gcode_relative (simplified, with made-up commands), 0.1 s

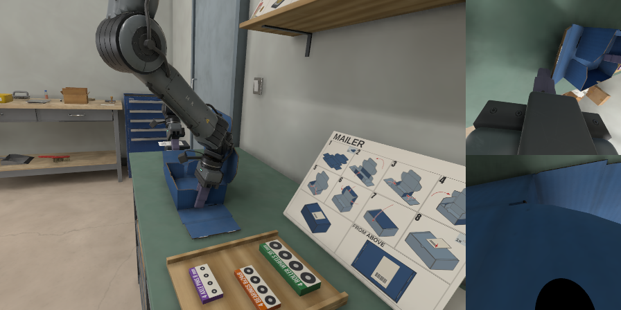R 159 -90 20, -26 2 -97, 9 -99 -5, 6. L 133 268 75, 4 -52 -85, 8 -85 52, 0. Base. Camera 5 -790 395, 33 90 -29, 94 -33 6

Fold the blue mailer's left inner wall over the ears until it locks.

T1 G91 G1 X0.0 Y0.2 Z-2.1 A-0.7 B-0.1 C0.0 S0.4
T2 G91 G1 X0.1 Y-9.0 Z11.4 A4.0 B0.3 C0.0 S20.0
